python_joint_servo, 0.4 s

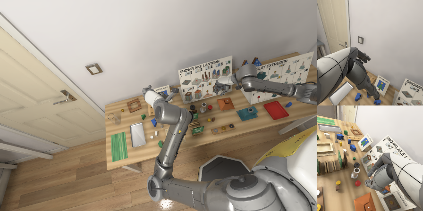R joints 17 38 -37 123 32 -76 35, 531 -162 1005, -13 10 -99, 92 39 -8, 4, tips 16 36 134, 17 65 136, 7 48 80, -11 43 71. L joints 23 36 -17 138 15 -89 90, 607 224 1258, 45 -52 -72, -82 -55 -11, 104, tips 9 10 133, 25 -112 135, 6 -113 135, -11 -113 131. Torso joints 927. Base. Camera 193 363 1853, 50 -14 -86, -49 -86 -15
right.servo_j([0.303, 0.663, -0.637, 2.145, 0.560, -1.325, 0.610])
right.gripper.move(0.004)
right.move_thumb(0.016, 0.036, 0.134)
right.move_index(0.017, 0.065, 0.136)
right.move_middle(0.007, 0.048, 0.080)
right.move_ring(-0.011, 0.043, 0.071)
left.servo_j([0.393, 0.624, -0.298, 2.405, 0.259, -1.558, 1.574])
left.gripper.move(0.104)
left.move_thumb(0.009, 0.010, 0.133)
left.move_index(0.025, -0.112, 0.135)
left.move_middle(0.006, -0.113, 0.135)
left.move_ring(-0.011, -0.113, 0.131)
torso.move(0.927)
base.move(0.000, 0.000, 0.000)

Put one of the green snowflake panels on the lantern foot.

right.servo_j([0.324, 0.359, -0.797, 2.022, 0.114, -1.487, 0.931])
right.move_index(0.017, 0.065, 0.135)
right.move_middle(0.006, 0.048, 0.079)
left.servo_j([0.392, 0.624, -0.297, 2.405, 0.260, -1.557, 1.574])
